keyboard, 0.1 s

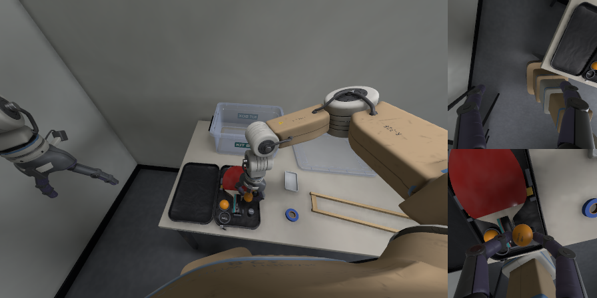R 100 573 261, 1 100 0, 90 -1 -43, 33, tips 0 -25 146, 0 25 146. L -383 374 194, 0 100 0, 97 0 26, 126, tips 0 75 146, 0 -74 147. Base. Head -15 48. Camera 1455, 0 74 67, 100 0 0

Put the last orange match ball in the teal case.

R> a23 s13 x15
